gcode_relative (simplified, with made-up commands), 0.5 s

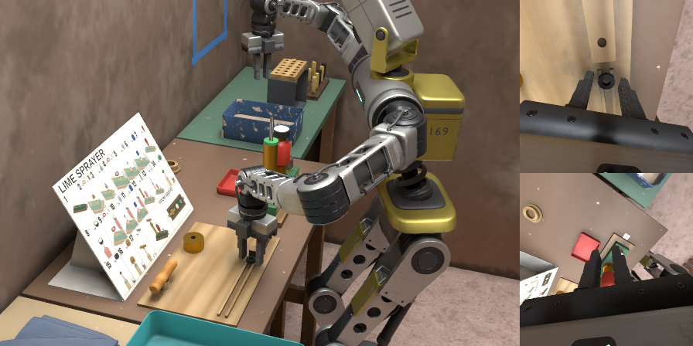R 333 -335 292, 0 0 -100, -91 -42 0, 18. L 371 196 29, 0 0 -100, -80 61 0, 38. Base. Camera 444 1630 1021, -5 -88 -47, -100 4 4

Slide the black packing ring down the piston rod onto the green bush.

T2 G91 G1 X0.4 Y-1.2 Z8.9 A0.0 B0.0 C0.0 S12.2
